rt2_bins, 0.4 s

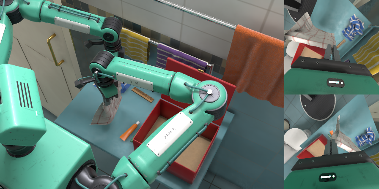R 408 7 315, -7 0 -100, 45 89 -3, 2. L 559 78 313, -6 0 -100, 90 44 -5, 7. Base. Camera -87 -480 1328, 48 31 -82, 53 -85 -1

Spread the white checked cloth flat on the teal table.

0 123 133 128 132 132 174 244 110 154 128 132 134 166 240 128 128 128
